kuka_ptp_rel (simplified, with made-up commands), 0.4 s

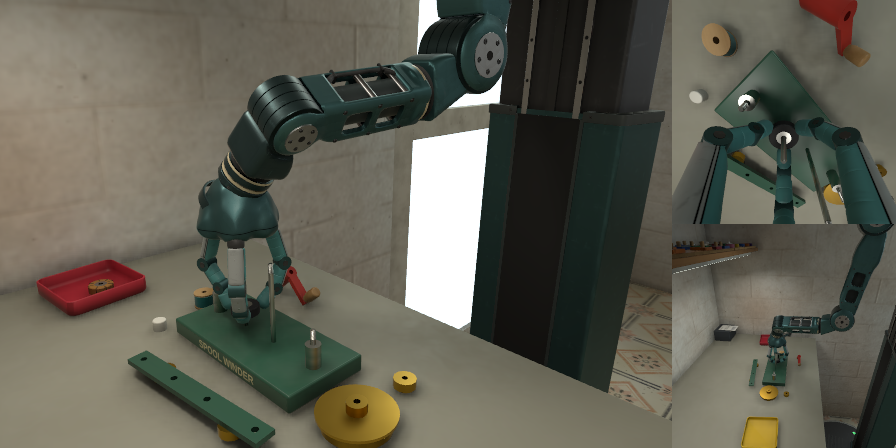R joints -1 2 82 -37 -67 -110, 420 -53 56, -1 0 -100, -52 86 1, 31, tips 0 -24 152, 20 12 152, -21 12 152. Torso joints 834. Base. Camera 628 484 340, -51 -80 -31, -84 54 0

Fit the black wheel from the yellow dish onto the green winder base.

PTP_REL {A1 -0.15, A2 0.47, A3 -3.62, A4 -1.25, A5 2.60, A6 2.50}
GRIP(17.3)
SET_thumb({thumb_x 0.0, thumb_y -5.7, thumb_z 1.8})
SET_index({index_x 7.7, index_y 5.1, index_z 2.9})
SET_middle({middle_x -8.8, middle_y 2.7, middle_z 2.5})
